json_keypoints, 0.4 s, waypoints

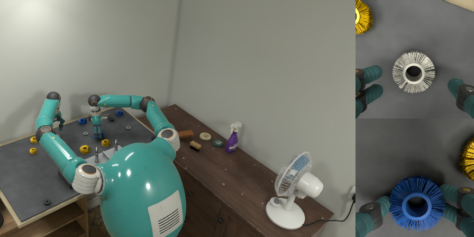R 550 -122 28, -5 -8 -100, -83 56 0, 50, tips 0 -33 145, 12 34 146, -12 34 146. L 661 101 68, 9 2 -100, 26 -96 0, 71, tips 0 45 146, 12 -43 147, -12 -43 147. Base. Camera -915 769 1323, 57 -61 -56, -67 -73 11
{"right": {"points": [555.4, -113.1, 147.5, 578.7, -141.7, 28.0, 520.6, -102.5, 27.9], "thumb": [0.0, -33.2, 145.3], "index": [11.5, 33.7, 146.2], "middle": [-11.5, 34.1, 146.4]}, "left": {"points": [650.1, 98.1, 187.2, 672.5, 56.6, 67.8, 648.5, 144.8, 67.6], "thumb": [0.0, 45.4, 145.7], "index": [11.5, -43.2, 146.6], "middle": [-11.5, -43.1, 146.6]}, "base": [0.0, 0.0, 0.000]}

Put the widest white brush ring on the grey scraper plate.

{"right": {"points": [552.3, -112.4, 171.6, 569.3, -136.8, 52.1, 523.6, -105.9, 52.0], "thumb": [0.0, -19.3, 142.3], "index": [11.5, 22.9, 144.3], "middle": [-11.5, 23.3, 144.7]}, "left": {"points": [649.4, 98.0, 187.5, 672.5, 56.0, 68.3, 648.2, 145.0, 67.9], "thumb": [0.0, 45.2, 145.6], "index": [11.5, -44.2, 146.3], "middle": [-11.5, -43.6, 146.6]}, "base": [0.0, 0.2, 0.000]}
